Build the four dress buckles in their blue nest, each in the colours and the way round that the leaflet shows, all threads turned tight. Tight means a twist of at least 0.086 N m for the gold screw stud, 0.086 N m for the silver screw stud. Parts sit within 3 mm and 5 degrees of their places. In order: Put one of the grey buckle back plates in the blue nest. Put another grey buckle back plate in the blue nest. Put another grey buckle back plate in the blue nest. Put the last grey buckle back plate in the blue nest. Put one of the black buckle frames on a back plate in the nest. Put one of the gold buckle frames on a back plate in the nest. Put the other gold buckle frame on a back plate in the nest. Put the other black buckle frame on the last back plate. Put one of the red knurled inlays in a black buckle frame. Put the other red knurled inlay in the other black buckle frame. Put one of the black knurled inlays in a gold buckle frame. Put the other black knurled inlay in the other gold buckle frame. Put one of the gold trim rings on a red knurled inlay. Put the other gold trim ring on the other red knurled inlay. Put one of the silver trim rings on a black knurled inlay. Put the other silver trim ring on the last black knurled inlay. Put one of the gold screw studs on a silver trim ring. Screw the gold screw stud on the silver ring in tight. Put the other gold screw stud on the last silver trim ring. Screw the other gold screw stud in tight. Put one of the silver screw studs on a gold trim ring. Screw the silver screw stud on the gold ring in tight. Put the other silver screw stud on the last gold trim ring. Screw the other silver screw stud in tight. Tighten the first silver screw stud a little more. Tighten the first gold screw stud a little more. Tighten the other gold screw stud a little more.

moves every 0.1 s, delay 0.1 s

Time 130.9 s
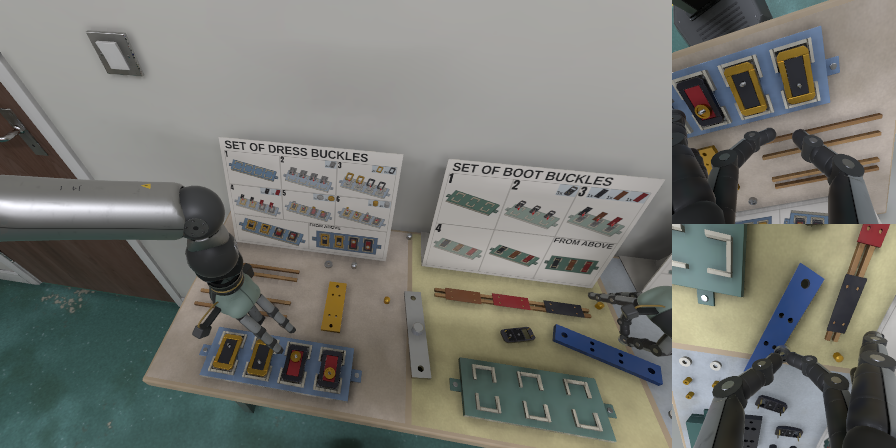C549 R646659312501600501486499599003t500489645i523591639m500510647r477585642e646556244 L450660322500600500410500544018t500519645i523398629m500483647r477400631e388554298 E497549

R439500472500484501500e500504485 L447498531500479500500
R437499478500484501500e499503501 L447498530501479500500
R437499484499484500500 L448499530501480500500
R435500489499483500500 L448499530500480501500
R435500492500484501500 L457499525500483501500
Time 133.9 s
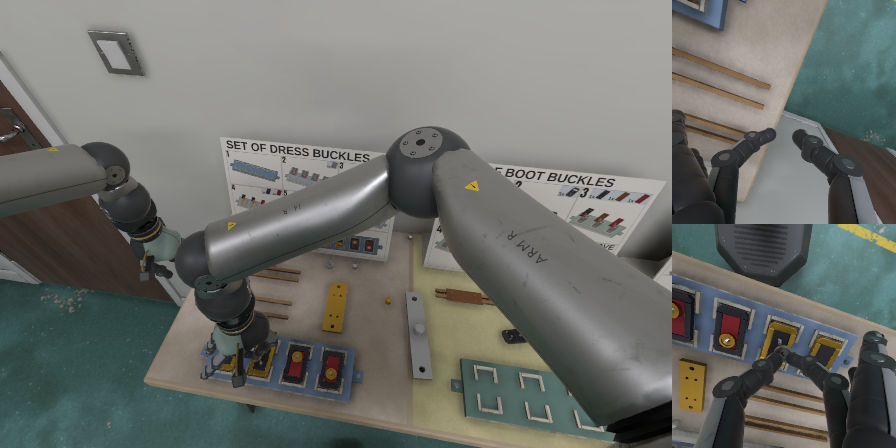C549 R460661305500600500403500475003t500489645i523591639m500510647r477583643e526557316 L408659348500600500401500487018t500519645i523398629m500483647r477400631e379553288 E497549

hold
hold
hold
R503500499 L502498499
R503501498
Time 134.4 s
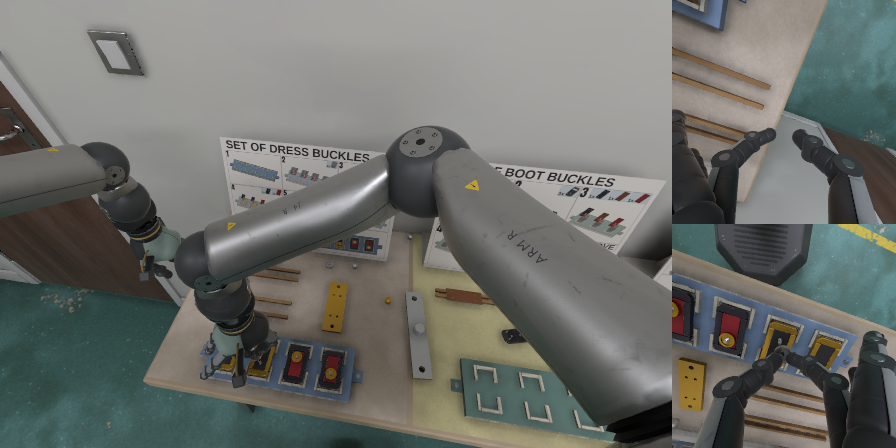C549 R460661305499600500403499475003t500489645i523591639m500510647r477583643e526557316 L408659348500600500401500487018t500519645i523398629m500483647r477400631e379553288 E497549

hold
hold
R501499499 L501499499
hold
R502505498
R503511497
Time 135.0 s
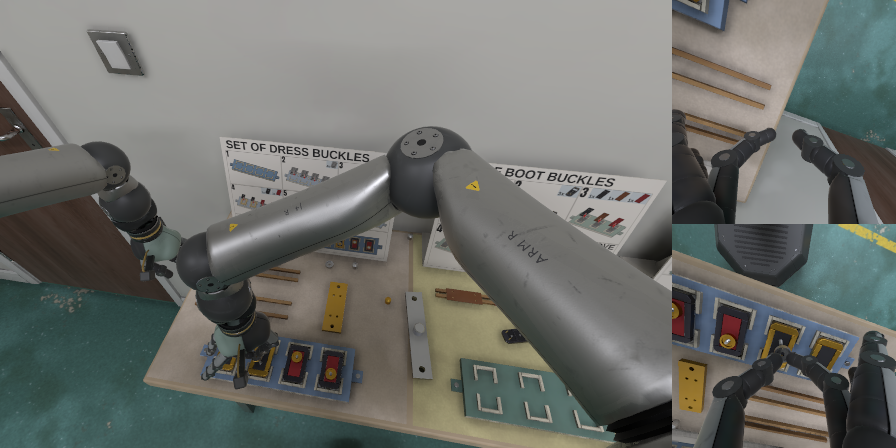C549 R460662304499600500403499475003t500489645i523591639m500510647r477583643e526557316 L408659348500600500401500486018t500519645i523398629m500483647r477400631e379553288 E497549

R503512497
R502509498
R501507499
R501507499
hold
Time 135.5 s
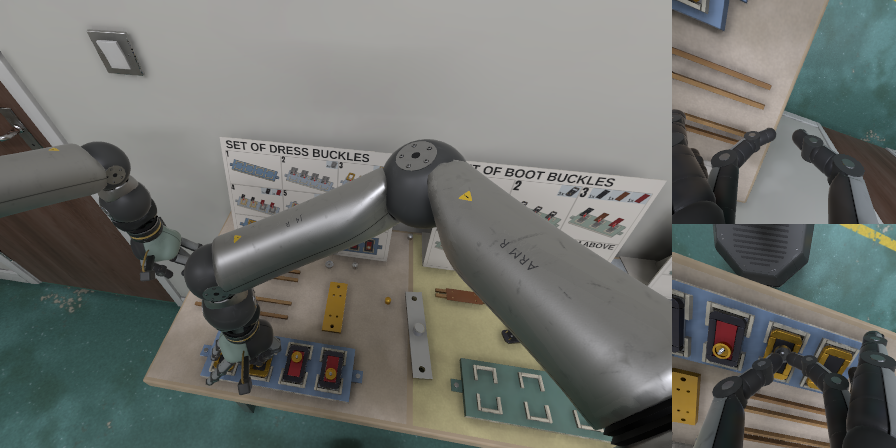C549 R461667304500600500403500475003t500489645i523591639m500510647r477583643e526561315 L408659348500600500401500487018t500519645i523398629m500483647r477400631e379553288 E497549

R501501499
hold
hold
R501498499m500491496r500499500
Rt500503498i500503498m500494497r500503498
R501498500t500497499i500504497m500501498r500513492
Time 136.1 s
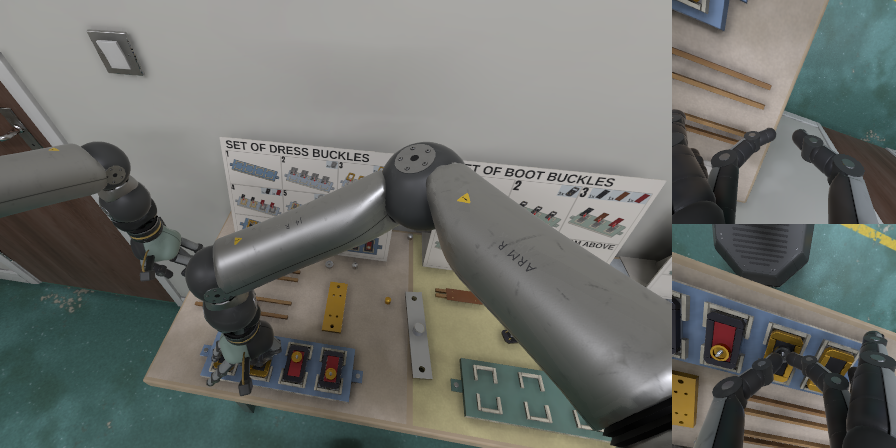C549 R461668304499600500403499475003t500489645i523591639m500510647r477583643e526562315 L408659348500600500401500487018t500519645i523398629m500483647r477400631e379553288 E497549

R502496500t500493500i500510492m500506500r500513491 L503499499
R506486500500501500500t500493500m500508500r500513491 L514499502500501500500
R513477500500502500500i500507494r500510492 L528499505500502500500
R532479501500505500500i500504496m500503500 L544499508500504501500
R553487503500509500500e546491515 L556499511500505501500
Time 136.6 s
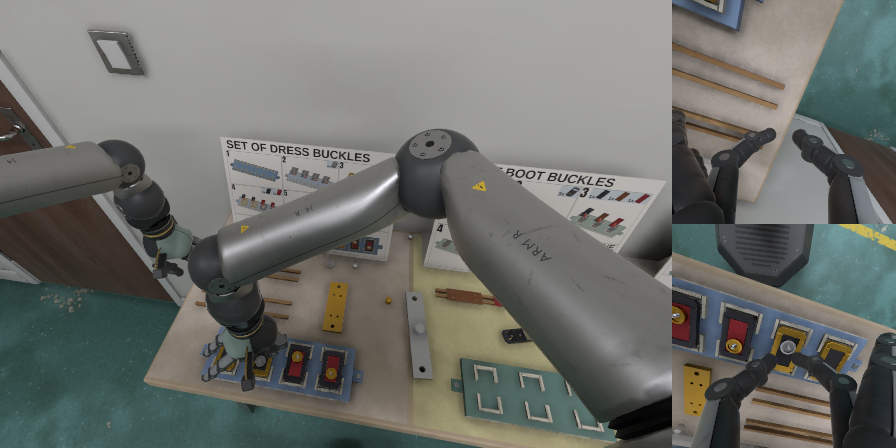C549 R465662304499600500403499477017t500482645i523600632m500517646r477600631e529559317 L416659350501600500401501488018t500519645i523398629m500483647r477400631e382554291 E497549

R564494503500511500500i500504496e557493513 L562499513500505500500e538503529
R566497504500511500500i500502498e559495509 L563499513500505500500
R564499503499511500500e560498504 L562499512501506500500
R564501502499512500500e564498500 L561502510500506500500
R563499503500512500500 L560499512500505500500
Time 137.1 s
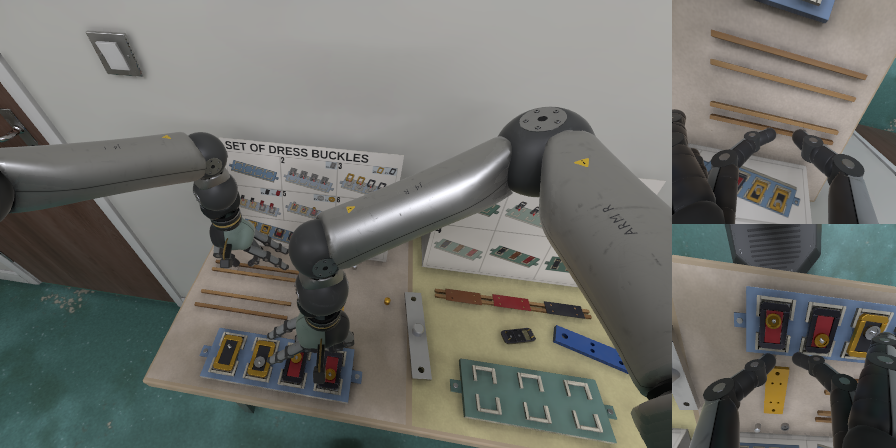C549 R498660307499600500400499497018t500482645i523598633m500517646r477603629e558556323 L448660356500600500400500499018t500519645i523398629m500483647r477400631e401556305 E497549

R564498503500511499500i500503498 L561499512500505500500e556505519
R565498504500511499500 L563498513501506499500e559501516
R564500503500511500500i500504496 L561501512501506500500
R563500503500511500500i500503497 L560502511500506500500
R559499504500510499500 L555503510501505500500
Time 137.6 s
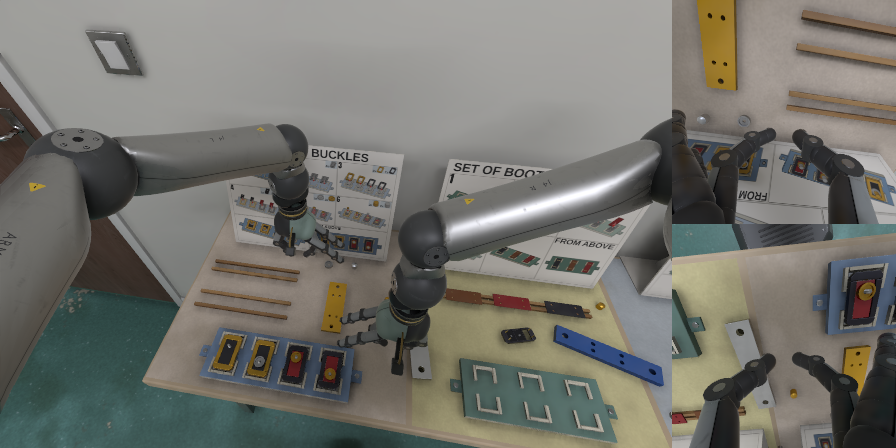C549 R532659309499600500402499519018t500481645i523600631m500517646r477603629e594552316 L481660364500600499400500510018t500519645i523398629m500483647r477400631e430558315 E497549

R546499503500508499500 L537509507501503500500
R531499501500506499500 L519514503
R513499500e511498491 L505510501501501499500
R502499500e501498500
Re499499500
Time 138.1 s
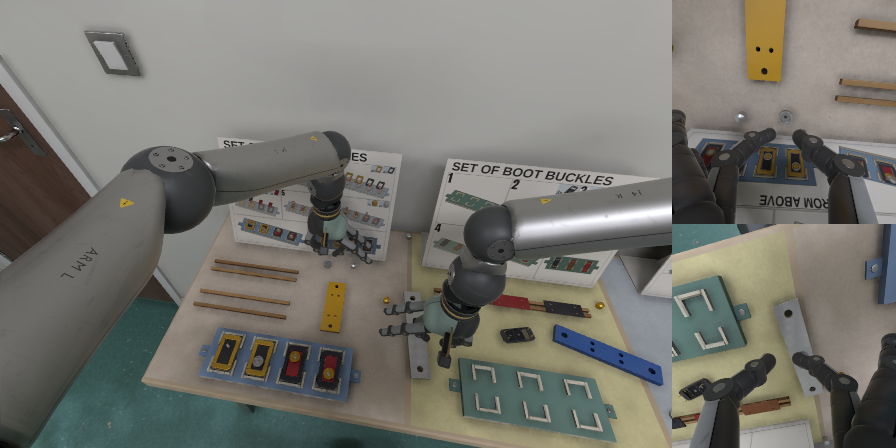C549 R550659311499600500404499530018t500481645i523602629m500517646r477603629e614552303 L495665367500600500401500514018t500519645i523398629m500483647r477400631e451563314 E497549

L499499498500500500500
hold
hold
hold
hold
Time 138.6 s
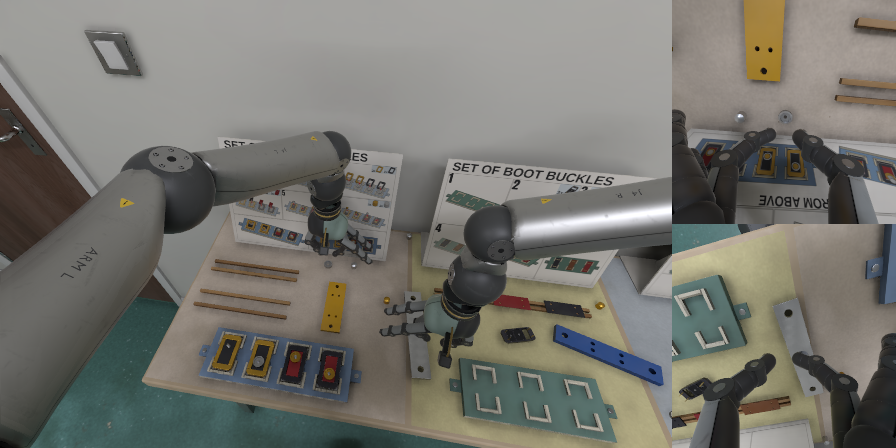C549 R550659311500600500404499530018t500481645i523602629m500517646r477603629e614551303 L496665367500600500401500514018t500519645i523398629m500483647r477400631e451563314 E497549

R498499499 L497499498
R497499500 L496500498
hold
R498499499
hold
